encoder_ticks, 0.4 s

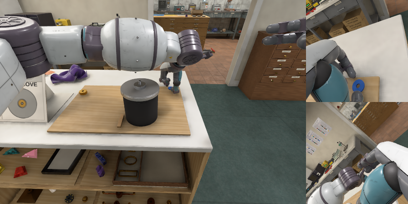R joints 75 29 12 136 76 -90 94, 589 -159 1200, 8 98 -18, 99 -10 -10, 119, tips 21 -14 152, 30 130 154, 6 130 155. L joints 135 28 -99 95 -120 95 -74, 853 74 908, 3 1 -100, -77 -64 -3, 18, tips 24 -32 133, 25 -85 135, 9 -55 93. Torso joints 291. Camera 260 19 1257, 79 18 -58, 22 -98 0
2907,2373,2184,3596,2912,1028,3116,119,21,-14,152,30,130,154,6,130,155,3580,2364,924,3125,687,3128,1204,18,24,-32,133,25,-85,135,9,-55,93,291

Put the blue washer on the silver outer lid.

2907,2373,2184,3595,2912,1028,3116,119,21,-14,152,30,130,154,6,130,155,3579,2364,923,3125,686,3128,1205,10,24,-36,133,26,-78,135,9,-55,94,291
